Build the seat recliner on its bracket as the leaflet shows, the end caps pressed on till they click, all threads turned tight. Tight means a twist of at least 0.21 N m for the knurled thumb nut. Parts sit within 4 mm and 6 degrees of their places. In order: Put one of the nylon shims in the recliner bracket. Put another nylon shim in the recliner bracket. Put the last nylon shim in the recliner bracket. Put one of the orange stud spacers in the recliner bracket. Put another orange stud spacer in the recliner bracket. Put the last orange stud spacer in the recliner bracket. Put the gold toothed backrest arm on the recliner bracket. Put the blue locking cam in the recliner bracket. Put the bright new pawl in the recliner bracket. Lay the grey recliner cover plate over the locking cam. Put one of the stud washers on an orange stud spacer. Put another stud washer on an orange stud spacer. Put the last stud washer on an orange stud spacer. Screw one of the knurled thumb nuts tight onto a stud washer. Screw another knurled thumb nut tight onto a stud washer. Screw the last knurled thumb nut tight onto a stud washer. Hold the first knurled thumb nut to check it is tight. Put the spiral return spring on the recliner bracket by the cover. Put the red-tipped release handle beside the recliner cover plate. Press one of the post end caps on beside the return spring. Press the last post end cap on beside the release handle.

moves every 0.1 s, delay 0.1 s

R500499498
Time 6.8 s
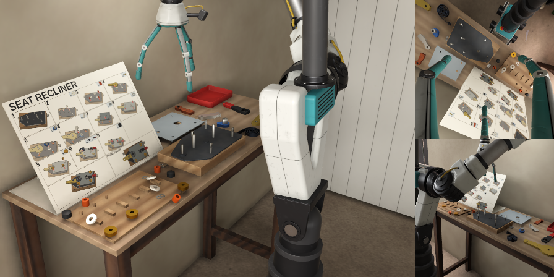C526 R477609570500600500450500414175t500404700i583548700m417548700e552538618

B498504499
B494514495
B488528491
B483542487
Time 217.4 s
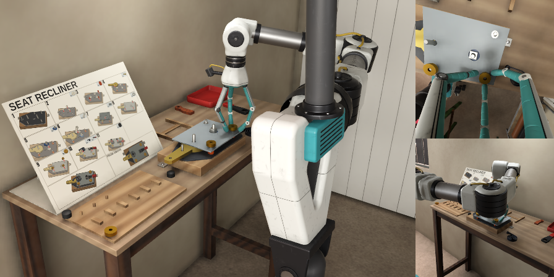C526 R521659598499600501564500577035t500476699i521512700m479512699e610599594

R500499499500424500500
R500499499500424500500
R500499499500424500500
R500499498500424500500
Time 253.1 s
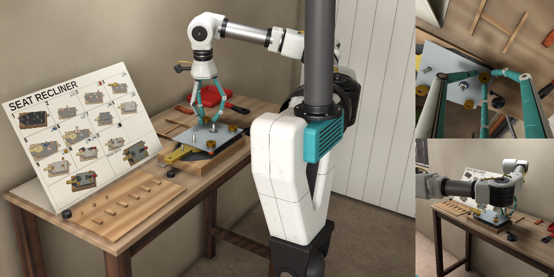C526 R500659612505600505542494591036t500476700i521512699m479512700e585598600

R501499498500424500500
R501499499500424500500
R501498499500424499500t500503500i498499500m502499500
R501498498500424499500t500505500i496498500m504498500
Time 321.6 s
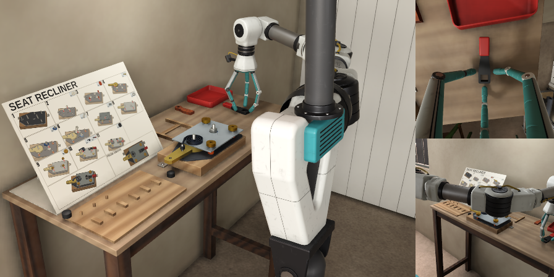C526 R535672668501600500595499530050t500469699i527515699m473515700e593605599

hold
hold
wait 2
Rt500505500i496498500m505498500
hold
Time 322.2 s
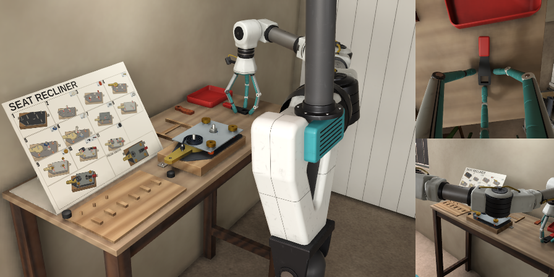C526 R535673667501600500595499530050t500469699i527515699m473515700e593605599

Rt500505500i496498500m505498500
Rt500505500i496498500m504497500
Rt500505500i496498500m504497500
Rt500505500i496498500m504497500
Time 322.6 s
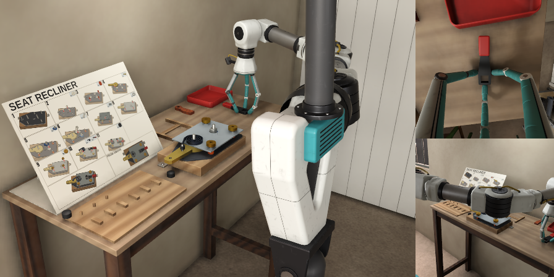C526 R535673667501600500595499530037t500476700i522513699m479513700e593605599

Rt500503499i497498499m504498499
Rt500507498i491494497m510494497
Rt500512496i485491495m515491494
Rt500512496i484490495m516490494
R500495498m515491495
R500489497t500509498i488490496m508495498
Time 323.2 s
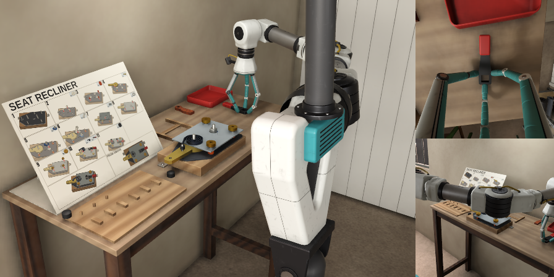C526 R535673668501600500595499530029t500479699i519514699m485509698e593605599

R496482489500504500500t500507498i492489496m501500500
R492478475500513500500i492488496m500501500
R486478460501522500500i492488496
R481479448501529500500i493488496
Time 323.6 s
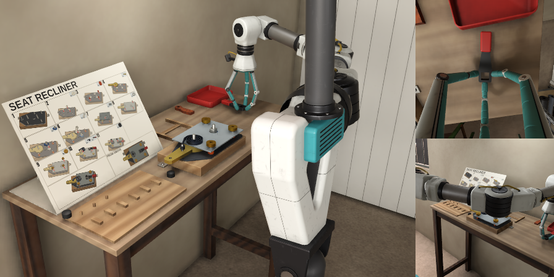C526 R533669664501600501597499523029t500478699i519513699m486509698e596604598

R479481441500533500500
R477482438500536500500t500509498i492487496m502499500
R477483437499537500500t500510497i490486495m503498499
R477483436499537501500t500512497i488485495m504497499
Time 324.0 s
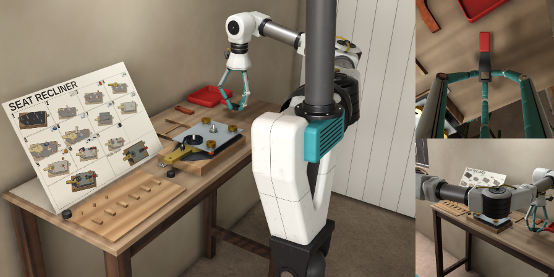C526 R526663646501600502599499487029t500478699i520512699m486509698e600603597

R477484436499537501500
R477483436499537500500
R477483436499537500500i489485495
R476483436499537500500m502498500e489497503
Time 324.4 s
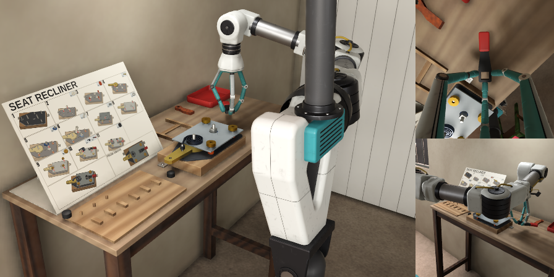C526 R518658626501600501586500449028t500478699i520512699m487508697e600603597

R477484437500536500500
R478484439500535500500
R481486446499530500500
R485489457499524500500t501512497m501499500
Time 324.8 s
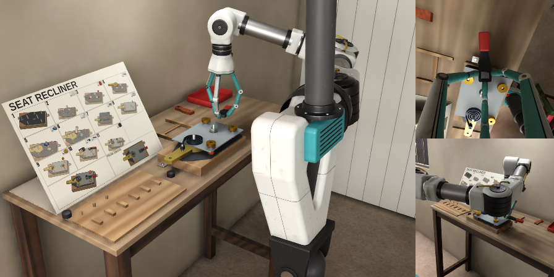C526 R510653607501600501560500420028t500478699i521511699m487508698e594602599

R490492471499517500500
R495495483t501510497i490488496m498501500
Rt501508498i492490497m497502501
Rt501508498
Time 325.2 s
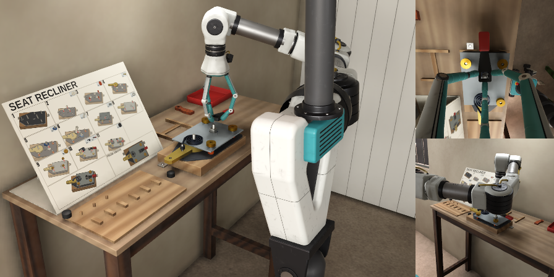C526 R507651598501600500544500410029t500478699i520512699m486509698e591602599

Rt500507498i491492497m503498498
Rt500505499i493494498m502498499
hold
R498500497504501497500t500506499i493491497m499500500
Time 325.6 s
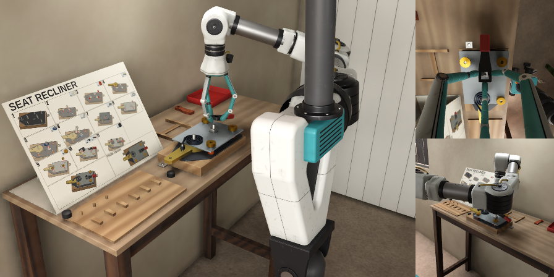C526 R507651598501600500544499410029t500478699i520513699m486508698e591602599

R496502493510501493500t500508498i492490497m502499499
R493504489515501489500i491489497m503499499e468492504
R492506487518501486500m503498499e460488504
R493507489516501488500e467487503
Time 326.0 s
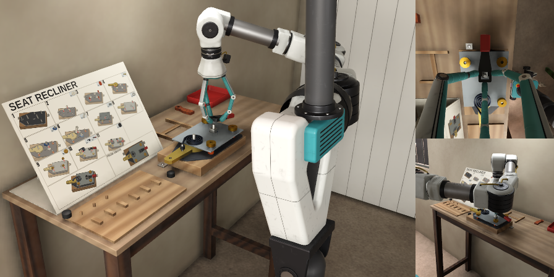C526 R506653597509599510543505410029t500478699i520512699m486508698e583601601

R495509493511501492500i491490496e478488501
R498511496e492492500
R500513498e501496500
R501514499e504499500
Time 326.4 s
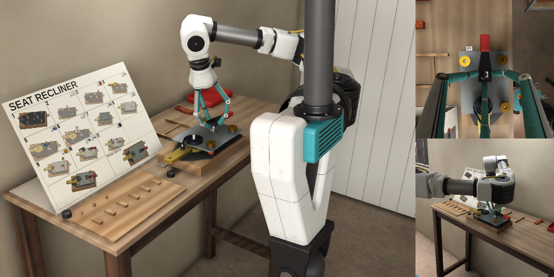C526 R505656595518596521543511410029t500477699i520512699m486508698e577597601

R501514499e505499500
R501511499e505500500
R501507498e504500500
Rt500509498i491489496
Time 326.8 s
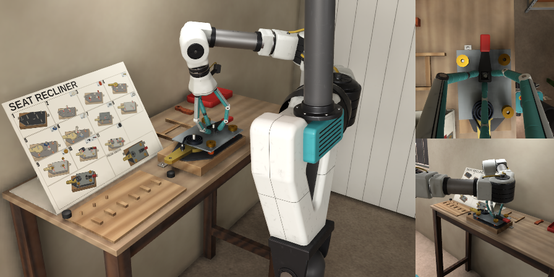C526 R505660595518596521543511410028t500477699i520512699m487507697e577597601

Rt500511497i489488495m503499499
Rt500512497i487487495m504499500
Rt500513496m505498499
Rm504498500
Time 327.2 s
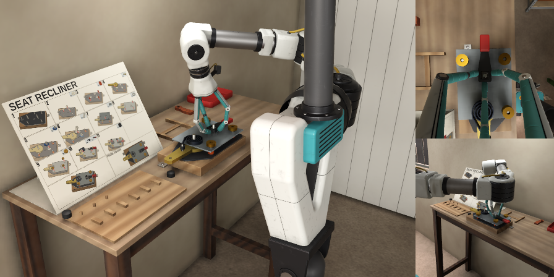C526 R505660595518596521543512410028t500477699i520511699m488507696e578597601

Rt500506498i493493497m502499500
Rt500499500i500499500m500500501
Rt500499500i501500500m499501500
Rt500499500i501501500m498501500
